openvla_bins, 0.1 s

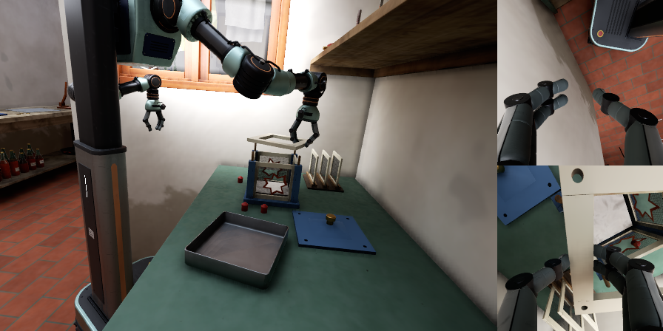R 214 -91 1032, -13 94 31, -85 -27 46, 24, tips 0 -19 144, 12 22 146, -12 22 146. L -500 -200 1369, -8 95 31, -55 22 -81, 32, tips 0 25 145, 12 -24 147, -12 -24 147. Base. Camera 437, 7 -96 -28

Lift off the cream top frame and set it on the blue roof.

130 129 126 127 142 132 19 128 128 128 128 128 128 128 128 128 128 128 128 128 128 128 65 128 128 128 128 128 128 128 128 128 128 128 128
